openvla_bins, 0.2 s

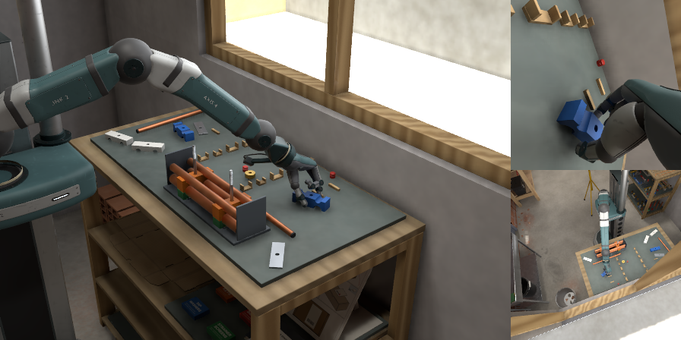R 146 71 1597, 31 94 18, 70 -35 62, 27, tips 15 18 124, 15 75 125, 6 43 74. Base. Camera 853, -1 -88 -47

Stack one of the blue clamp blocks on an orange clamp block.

127 127 128 114 120 104 71 128 128 128 128 128 128 128 128 128 128 128 128
